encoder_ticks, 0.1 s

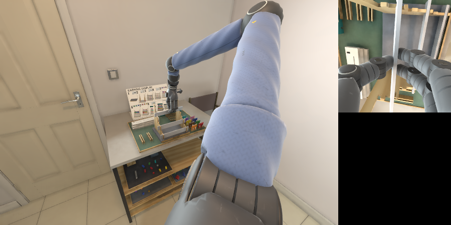R joints 7 124 -32 101 -53 22 -45, 500 -875 196, 13 -9 -99, -81 56 -16, 0, tips 0 -11 175, 15 11 177, -15 11 178. Torso joints 611. Base. Head -62 28. Camera 95 -90 654, 41 -77 -48, -88 -47 0
2126,3458,1679,3200,1451,2296,1535,0,0,-11,175,15,11,177,-15,11,178,611,0,0,2048,1342,2371

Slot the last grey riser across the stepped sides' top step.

2128,3456,1675,3203,1452,2292,1536,0,0,13,163,15,-9,167,-15,-9,167,611,0,0,2048,1343,2371
